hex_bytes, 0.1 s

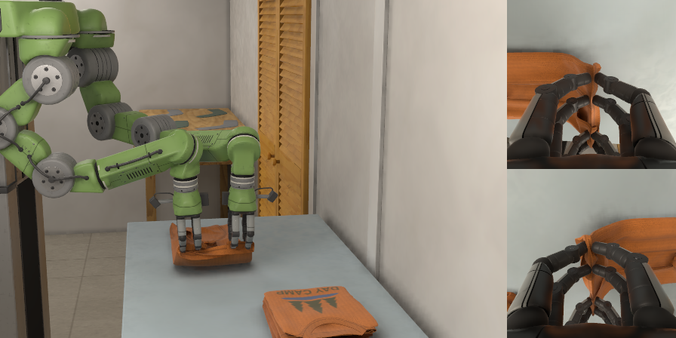R -159 565 1735, 4 99 9, -15 -9 98, 1, tips 19 -10 144, 18 7 143, -18 8 143, -18 -8 143. L -34 565 1755, -4 100 3, 16 4 -99, 1, tips 19 10 144, 18 -7 143, -18 -8 143, -18 8 143. Base. Camera 1425, 0 21 98, 100 0 0

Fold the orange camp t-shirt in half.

80082C7C9800800800FFF8008008008008008008008008008008008007FB7D87CB800800800FFF800800800800800800800800800800800800800800800
